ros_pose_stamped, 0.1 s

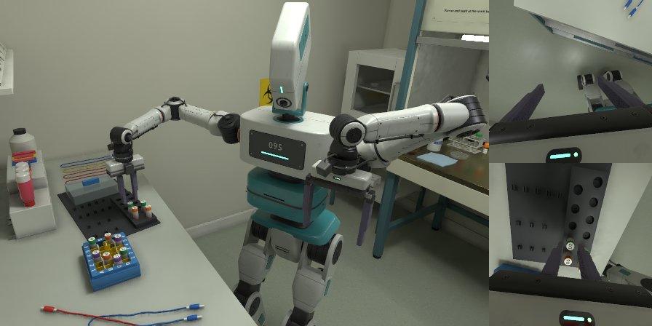R 328 -530 91, 0 0 -100, -96 29 0, 34. L 342 278 280, 0 0 -100, 0 -100 0, 128. Base. Camera 1074 496 781, -76 -50 -41, -56 83 2
right_pose: {position: {x: 0.3276, y: -0.5297, z: 0.0914}, orientation: {x: 0.595, y: -0.803, z: -0.001, w: 0.000}}
right_gripper: {position: 0.0343}
left_pose: {position: {x: 0.3420, y: 0.2775, z: 0.2797}, orientation: {x: 1.000, y: 0.000, z: 0.000, w: 0.000}}
left_gripper: {position: 0.1280}
base: {forward: 0.0000, left: 0.0000, turn_left: 0.000}

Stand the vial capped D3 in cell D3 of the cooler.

right_pose: {position: {x: 0.3276, y: -0.5297, z: 0.0864}, orientation: {x: 0.595, y: -0.804, z: -0.001, w: 0.000}}
